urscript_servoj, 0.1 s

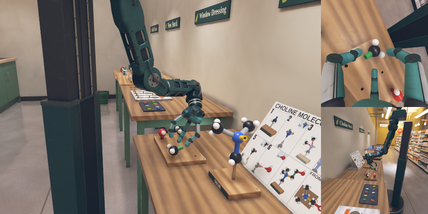R joints -50 12 72 -40 -107 -116, 277 138 98, -40 -43 -81, -84 53 13, 67, tips 0 -42 152, 36 21 152, -36 21 152. Torso joints 812. Base. Camera 365 -790 489, -18 95 -26, 98 19 2
servoj([-0.8763, 0.2025, 1.2539, -0.6908, -1.8588, -2.0292])
rq_move(139)
set_thumb([0.000, -0.042, 0.152])
set_index([0.036, 0.021, 0.152])
set_middle([-0.036, 0.021, 0.152])
set_torso([0.812])
set_base([0.000, 0.000, 0.0000])

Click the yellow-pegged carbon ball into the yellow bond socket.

servoj([-0.8741, 0.1887, 1.2360, -0.6858, -1.8325, -2.0101])
rq_move(154)
set_thumb([0.000, -0.037, 0.152])
set_index([0.032, 0.019, 0.152])
set_middle([-0.032, 0.019, 0.152])
set_base([0.000, 0.000, -0.0003])
